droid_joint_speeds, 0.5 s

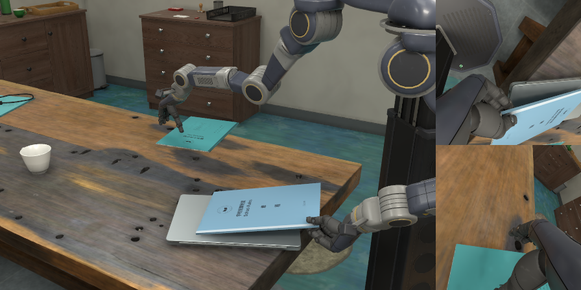R joints 68 48 -26 37 7 -47 11, 386 -745 49, -10 -4 -99, 49 -87 -2, 96, tips 15 -12 123, 21 106 124, 4 106 126, -13 107 122, -28 104 102. L joints -44 -58 -4 115 46 -15 120, 163 28 75, 43 -90 -9, 4 -8 100, 0, tips 14 -40 124, 19 -54 125, 3 -53 125, -12 -51 120, -28 -51 109. Torso joints 614. Camera 577 923 698, -20 -90 -40, -98 22 -1

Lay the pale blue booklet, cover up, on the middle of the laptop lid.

[0.00, 0.00, 0.00, 0.01, 0.00, -0.01, 0.00, 0.00, 0.000, 0.000, 0.000, 0.000, 0.000, 0.000, 0.000, 0.000, 0.000, 0.000, 0.000, 0.000, 0.000, 0.000, 0.000, 0.68, 0.15, -0.16, -0.04, -0.74, -0.61, 0.20, 1.00, -0.003, 0.000, 0.000, 0.000, -0.003, 0.002, 0.000, 0.000, 0.000, 0.000, 0.004, -0.003, 0.000, 0.000, 0.000, -0.002]
